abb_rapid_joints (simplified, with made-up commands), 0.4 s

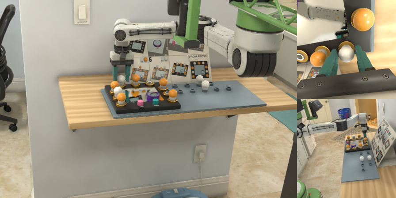R joints 6 89 -97 77 90 -83 72, 901 280 69, 0 0 -100, 0 100 0, 44. Torso joints 405. Base. Camera -710 668 730, 87 -28 -41, -28 -96 5
MoveAbsJ [5.5,88.5,-96.6,77.4,90.0,-83.3,71.9], v10, fine, tool0;
g_MoveTo 44.4;
Set_torso [405.0];
Set_base [0.0,0.0,0.0];

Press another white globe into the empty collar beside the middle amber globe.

MoveAbsJ [7.9,94.6,-93.2,80.4,95.1,-87.7,72.2], v200, fine, tool0;
Set_torso [399.7];
Set_base [0.1,0.1,0.0];
